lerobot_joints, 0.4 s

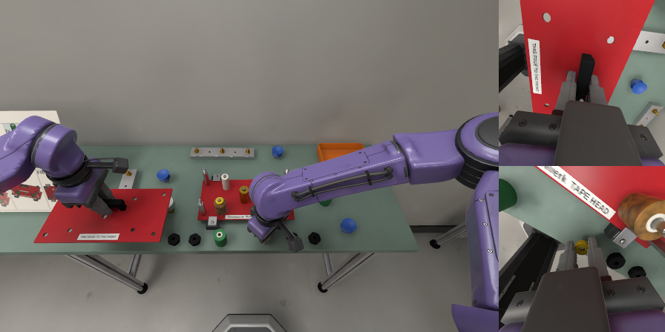R joints 105 25 60 119 -68 -75 67, 363 -45 38, -1 0 -100, 71 -70 0, 20. L joints 139 85 43 127 59 108 -84, 392 339 152, 0 0 -100, 100 1 0, 20. Torso joints 787. Base. Head 0 52. Camera 127 1 637, 62 0 -78, 0 -100 0
{"right_j1.pos": 104.6, "right_j2.pos": 24.7, "right_j3.pos": 60.3, "right_j4.pos": 119.5, "right_j5.pos": -68.3, "right_j6.pos": -74.8, "right_j7.pos": 66.7, "right_grip.pos": 22, "left_j1.pos": 139.2, "left_j2.pos": 84.8, "left_j3.pos": 42.9, "left_j4.pos": 127.0, "left_j5.pos": 59.4, "left_j6.pos": 108.5, "left_j7.pos": -84.0, "left_grip.pos": 22, "t1.pos": 787.3, "forward.pos": 0.0, "left.pos": 0.0, "turn_left.pos": 0.0, "pan.pos": 0.0, "tilt.pos": 51.6}

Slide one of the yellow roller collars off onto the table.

{"right_j1.pos": 101.9, "right_j2.pos": 23.7, "right_j3.pos": 58.2, "right_j4.pos": 118.2, "right_j5.pos": -72.9, "right_j6.pos": -72.1, "right_j7.pos": 66.8, "right_grip.pos": 0, "left_j1.pos": 139.3, "left_j2.pos": 84.8, "left_j3.pos": 43.0, "left_j4.pos": 127.0, "left_j5.pos": 59.4, "left_j6.pos": 108.8, "left_j7.pos": -84.1, "left_grip.pos": 0, "t1.pos": 787.6, "forward.pos": 0.0, "left.pos": 0.0, "turn_left.pos": 0.0, "pan.pos": -0.2, "tilt.pos": 51.6}
